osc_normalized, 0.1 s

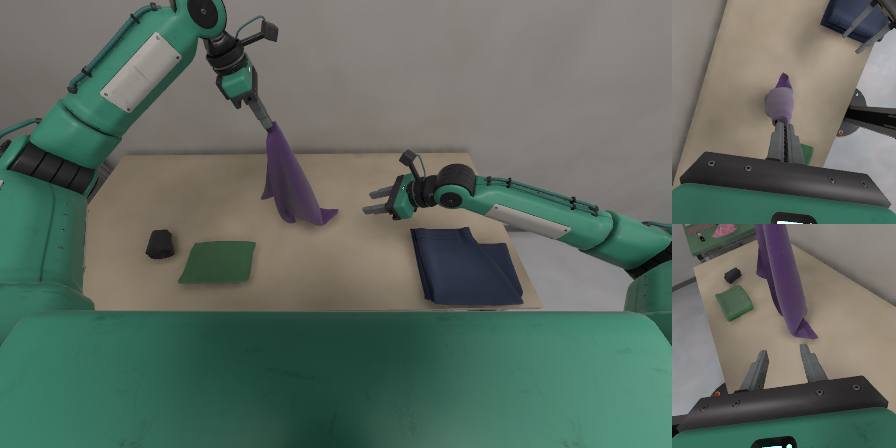R 501 -95 1067, 30 70 -64, 92 -39 0, 46. L 612 166 1233, 5 -25 -97, -98 -19 0, 2. Base. Head 0 57. Camera 125 1 1548, 54 0 -84, 0 -100 0

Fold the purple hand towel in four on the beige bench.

[0.000, 0.000, 0.000, 0.000, 0.000, 0.000, 0.16, 0.001, -0.005, 0.000, 0.000, 0.000, 0.000, 1.00, 0.000, 0.000, 0.000, 0.000, 0.000]
